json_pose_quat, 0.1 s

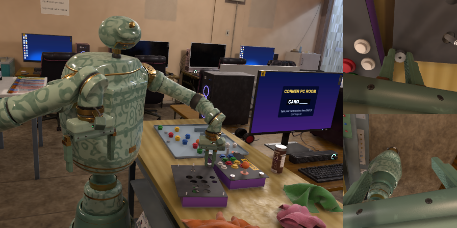R 274 -435 1111, 0 1 -100, -40 -92 -1, 110. L 450 164 907, 0 0 -100, -93 -37 0, 19. Base. Camera 742 -1028 1463, -37 89 -27, 91 40 7
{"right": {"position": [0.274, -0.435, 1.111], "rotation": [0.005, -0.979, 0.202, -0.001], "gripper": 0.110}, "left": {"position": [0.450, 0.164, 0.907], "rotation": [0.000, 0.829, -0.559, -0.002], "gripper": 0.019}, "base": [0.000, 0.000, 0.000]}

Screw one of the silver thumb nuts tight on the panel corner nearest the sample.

{"right": {"position": [0.274, -0.436, 1.111]}, "left": {"position": [0.451, 0.163, 0.906], "rotation": [0.000, 0.746, -0.666, -0.003], "gripper": 0.000}}
